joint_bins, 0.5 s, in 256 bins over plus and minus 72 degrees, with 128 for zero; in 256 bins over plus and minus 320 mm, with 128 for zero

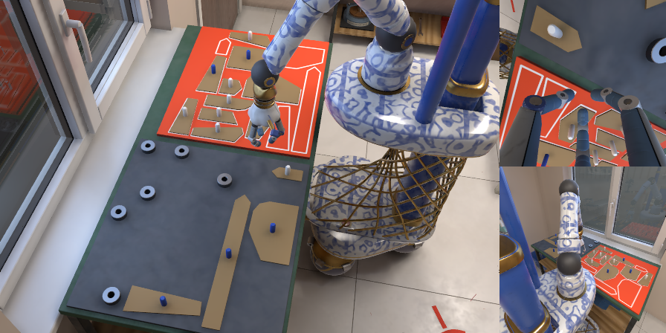R joints -43 33 -7 115 8 32 32, 389 252 78, -1 0 -100, 100 -2 -1, 30, tips 0 -23 147, 20 11 147, -20 12 146. Torso joints 520. Base. Camera 227 1268 1233, 12 -61 -78, -98 -20 0

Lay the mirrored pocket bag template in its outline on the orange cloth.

92 144 117 96 139 145 193 54 128 128 128 128 128 128 128 128 128 128 128 128 128
